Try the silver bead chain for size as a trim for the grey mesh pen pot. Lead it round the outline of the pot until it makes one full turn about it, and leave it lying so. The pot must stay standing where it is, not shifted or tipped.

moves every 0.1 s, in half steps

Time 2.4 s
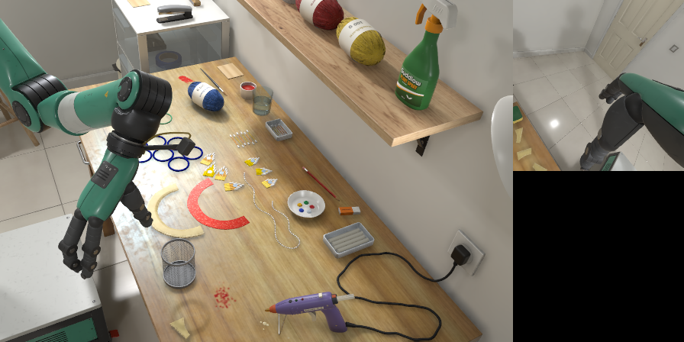C543 R449682392503600497438500421119t521486652i530630654m506630655

hold
Ri499500500m500498500
Ri497500500m500476498
Ri494500500m501446482
Ri493500499m502433454
Rm502451448
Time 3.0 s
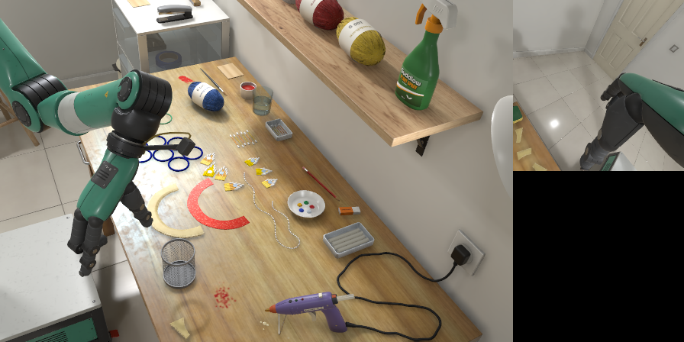C543 R449682392503600497438500421090t521486652i523627654m507565623

Rm502479463
hold
Rm501498492
Ri499499500m500499494
R505504507498496498500t500506501i499494500
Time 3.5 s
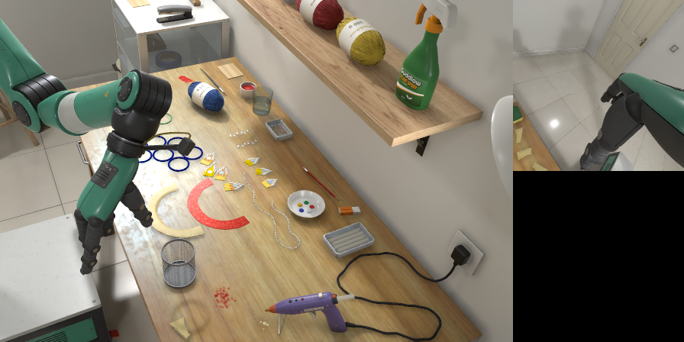C543 R449682392504600497439500421082t521486652i522623655m509554594

R515512517495490495500t500511501i500489500
R525522536490482492500t500513501i500492499
R535532556484476488500t500513500i500495498
R541538578479468483500t500512500i500494499
R541542597477460481500t500512500i500489496
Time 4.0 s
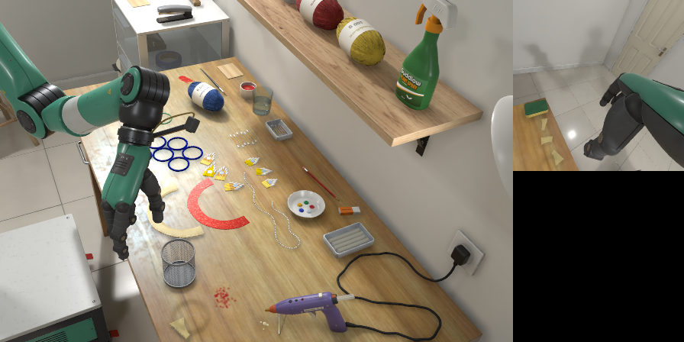C543 R458690407516598486458494409055t522506653i522609654m508554593

R538544608479454483500t500511495i501487490
R537542614481452486500t501511488i502487484
R535540616482452488500t502510484i503489485
R533540613481452492500t502506487i503490491
R536542612483450494500t501509491i502491497
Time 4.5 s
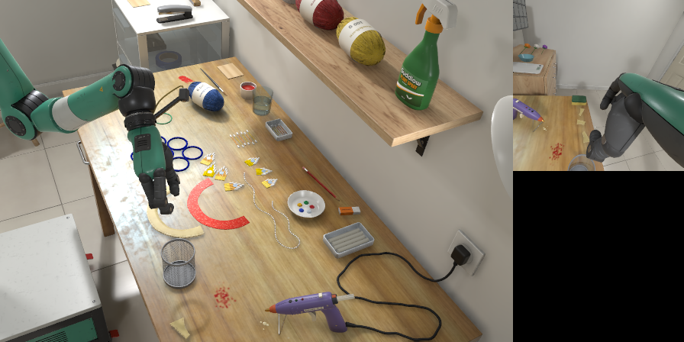C543 R469700437534592480500478402029t524522637i525588636m508554593

R540542613486448497500t500512495i501491499
R540542611488448499500
R542544609487450501500i500494500
R545546608487450501500t500505500
R547548606489450504500t500498500i500499500
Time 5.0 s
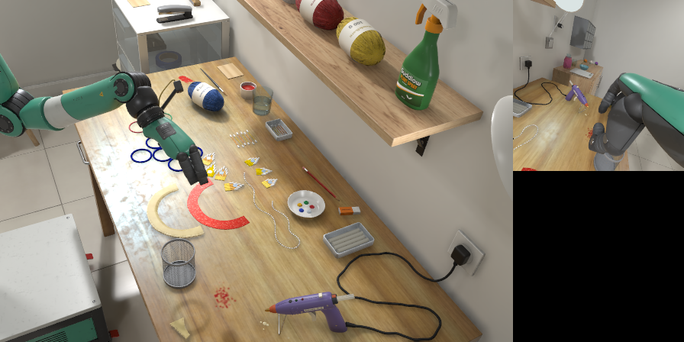C543 R480712468541590486545466417011t524535633i526579636m508554593

R547550604491452506500t501502499i501494498m500500498
R550552603490452508500t501500500i500499500m500501500
R550556601492452510500t500504500
R551560597492454510500t500501500i500501500m500500501
R553564595493456513500t500507498i501494497m500500497
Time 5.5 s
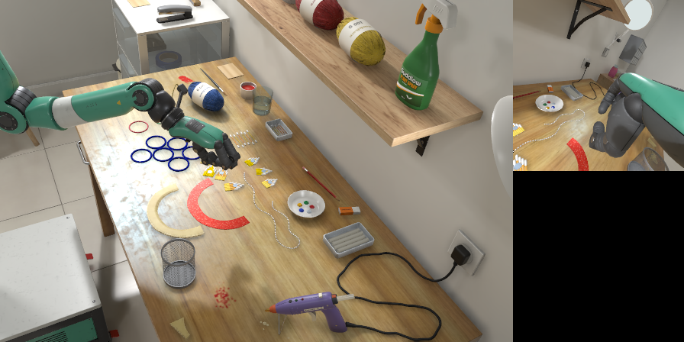C543 R494727496536593494578466448009t524536633i526577635m508555593

R552570591495456515500t500502500i500501500m500499500
R551574586494458517500t500502499i500499499m500500499
R548580584496460520500t500499501i499504501m500500502
R544584583497460522500i500502501
R540586580499460522500
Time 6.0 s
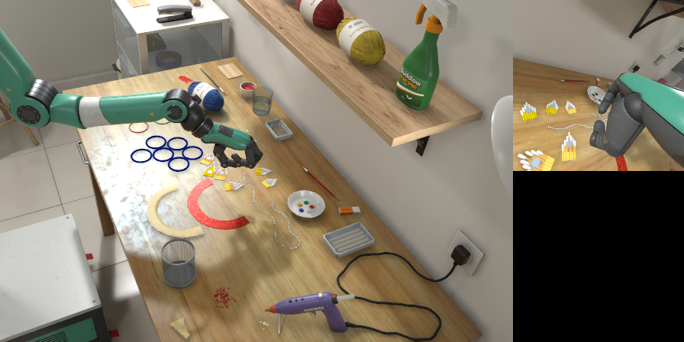C543 R506749520520598500597481483007t524539633i526578635m508554593

R534580573502464521500
R526568561502468519500
R519550547503476515500
R511532533502484509500
R505518517501490504500
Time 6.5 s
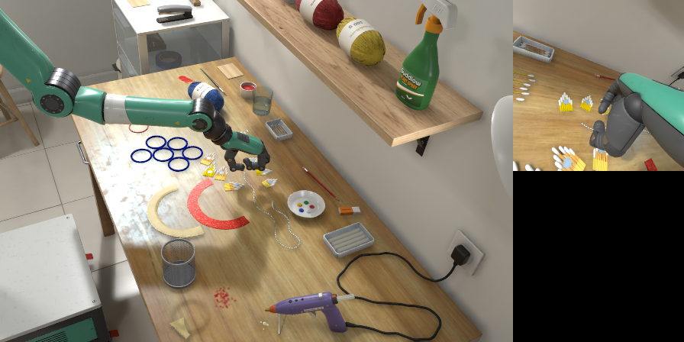C543 R510764533506600503600494506007t524539633i527578635m508554593

R503506507502496502500
hold
hold
hold
R498502500
R498508500
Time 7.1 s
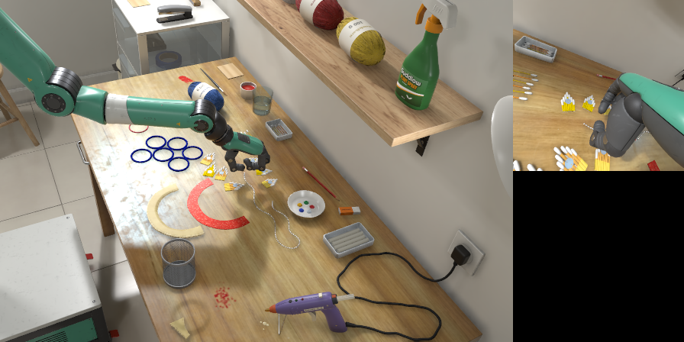C543 R510765534505600504600495507007t524539633i527578635m508554593

R498510500
R498510500
R496510501
R496510501
R496510501
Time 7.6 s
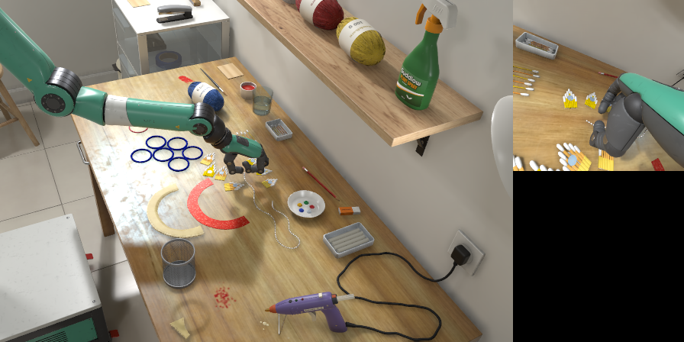C543 R509767534505600504600495507007t524539633i527578635m508554593

R496510501
R498510502
R498510500
R498510500
R498512500
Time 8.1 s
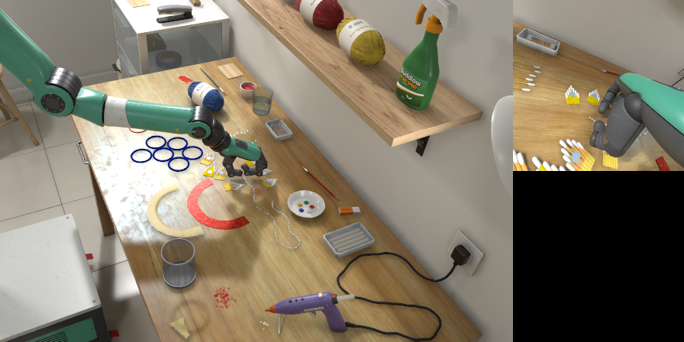C543 R509770534505600504600495507007t524539633i527578635m508554593

R500512500
R500510500
R500510500
R500510500
R500500500
hold
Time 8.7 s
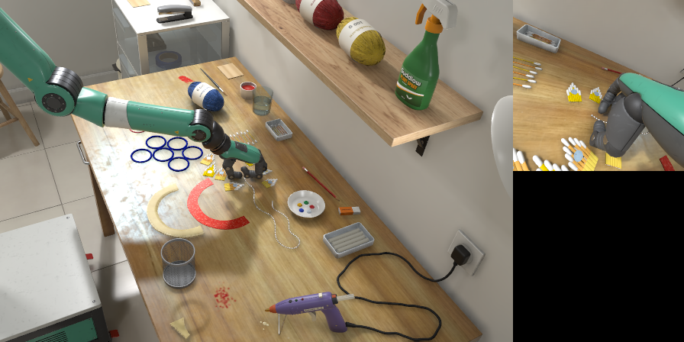C543 R509772534505600504600495507007t524539633i527578635m508554593

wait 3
Rt500499501
Rt500501501i500499500
Rt500505500i500495500
Rt500505500
Ri501495500
Rt500503500i501495500
Ri501495500
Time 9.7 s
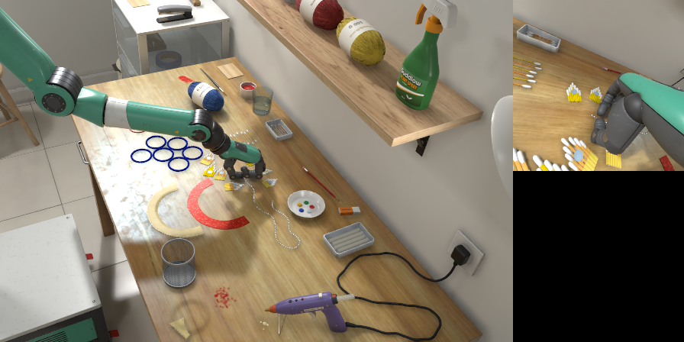C543 R509773534505600504600495507000t524544633i527571635m508554593

Rt500503500i500495500
Rt500503500i500495500
Rt500504500
Rt500504500
Rt500504500i501496499
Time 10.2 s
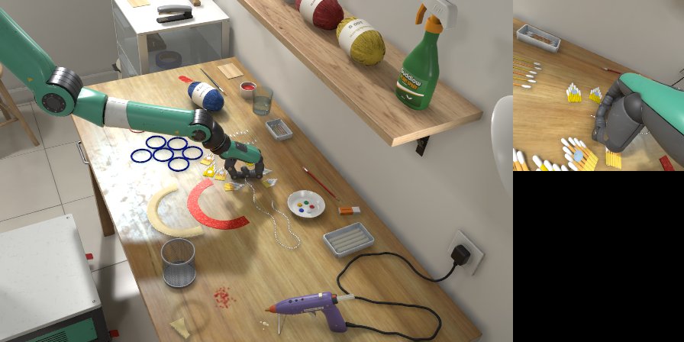C543 R509772534505600504600495507000t524549634i528566636m508554593

Rt500504500
Rt500505500
Rt500502499i500498499
Rt500505497i501495497m500500497
Rt500507495i501492495m500499496
Rt501508495
R500498500m500500496
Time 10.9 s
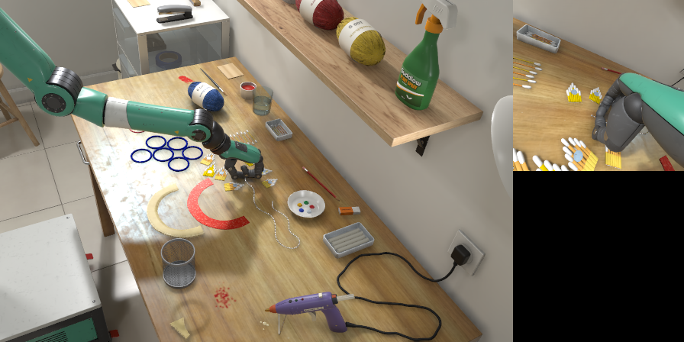C543 R509772534505600504600495507000t524549634i528565636m509554589

R500490500t501508496m500500496
R500480500m500500496
R500472500m500500496
R500468500m500500496
R500468500m500500496
